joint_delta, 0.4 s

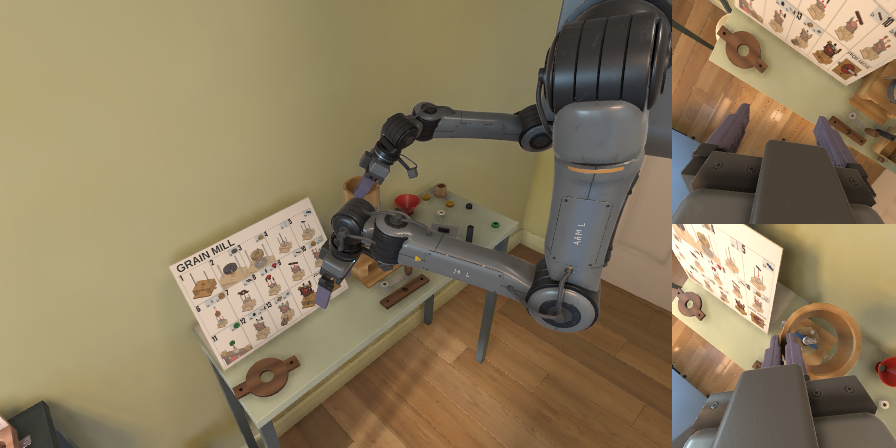R joints 17 10 -29 94 -38 -66 44, 541 -36 289, 47 24 -85, 45 -89 0, 10. L joints -10 -1 4 112 -2 -83 2, 435 270 250, 32 2 -95, 6 -100 0, 94. Torso joints 704. Base. Camera 24 796 908, 48 -65 -59, -84 -53 -9

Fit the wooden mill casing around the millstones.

R513535399403638611455491 B500500500
